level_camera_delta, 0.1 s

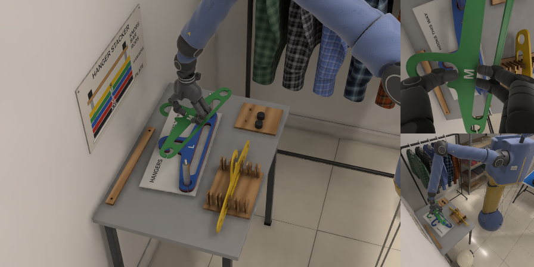R -90 1545 1638, 1 100 0, 84 -1 -55, 35, tips 0 -30 159, 15 28 160, -15 28 160. Base. Camera 2504, -2 71 71, 100 3 0

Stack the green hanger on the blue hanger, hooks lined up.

R497502500499471501486t500506498i500494498m500495498 B500500500
